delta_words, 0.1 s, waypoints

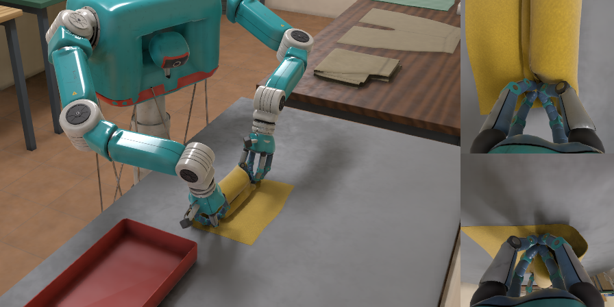R -24 831 1116, 18 93 32, -31 -26 91, 2, tips 0 -9 123, 9 0 124, 0 7 120, -7 0 116. L 77 830 1303, -18 93 -33, -94 -26 -24, 2, tips 0 8 121, 10 0 123, 0 -8 123, -9 0 122. Base. Camera 849, 1 50 87, 100 -2 0

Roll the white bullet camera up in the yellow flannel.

R down 1 tipaway 0 open 48t500476500i527500499m500529503r473500507 L down 1 tipaway 0 open 51t500527503i525500500m500472500r473500500 B501500500
